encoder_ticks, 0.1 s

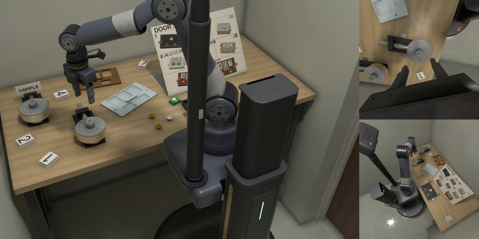R joints -56 30 78 0 71 119, 322 390 203, 0 0 -100, -89 -46 0, 59. Torso joints 498. Base. Camera -781 544 994, 69 -33 -64, -43 -91 0
1410,2394,2935,2048,2861,3399,59,498,0,0,2048

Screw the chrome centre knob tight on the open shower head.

done
